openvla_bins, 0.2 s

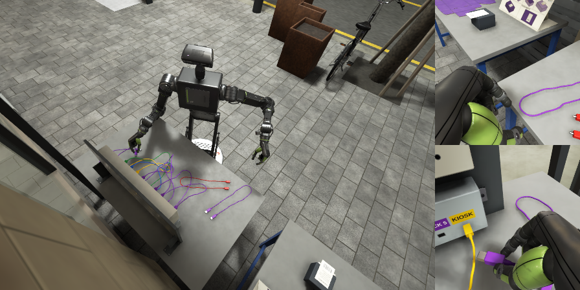R -567 42 1396, 3 95 31, -99 8 -13, 3, tips 17 35 125, 16 60 126, 7 46 62, -10 43 55, -22 42 51. L 252 105 1326, -56 70 45, -54 -71 44, 18, tips 15 -24 124, 15 -70 125, 7 -43 74, -10 -41 66, -21 -39 59. Base. Camera 1310, 8 -56 -82

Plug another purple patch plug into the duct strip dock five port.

129 133 126 126 145 152 0 128 128 128 128 128 128 128 128 128 128 128 128 128 128 128 128 128 128 128 128 128 47 128 128 128 128 128 128 128 128 128 128 128 128 128 128 128 128 128 128
